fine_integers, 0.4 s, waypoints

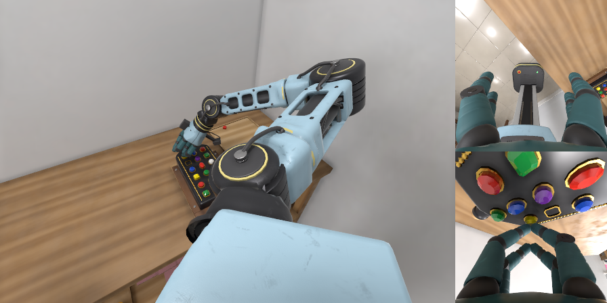R 337 -522 92, 60 13 -79, -22 97 0, 0, tips 18 -7 132, 19 7 132, -19 5 131, -19 -7 131. L 444 -35 347, 0 0 -100, 0 -100 0, 112, tips 19 66 131, 19 -66 131, -19 -66 131, -19 66 131. Base. Head -77 44. Camera 68 -79 566, 16 -70 -70, -98 -22 0
33731,-52220,9164,-2792,24629,916,0,1768,-719,13161,1857,709,13213,-1857,506,13075,-1857,-686,13075,44400,-3537,34748,-31413,4,8,11170,1858,6611,13104,1857,-6607,13104,-1857,-6608,13104,-1857,6614,13101,0,0,0,-13513,7753

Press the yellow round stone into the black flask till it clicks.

31453,-58139,10321,-6895,25225,1232,1871,1831,-1906,13159,1857,1904,13120,-1857,1937,13157,-1857,-1963,13147,44547,-3798,34721,-31386,2,29,11170,1858,6611,13104,1857,-6607,13105,-1857,-6608,13104,-1857,6614,13101,0,-3,1,-13493,7755
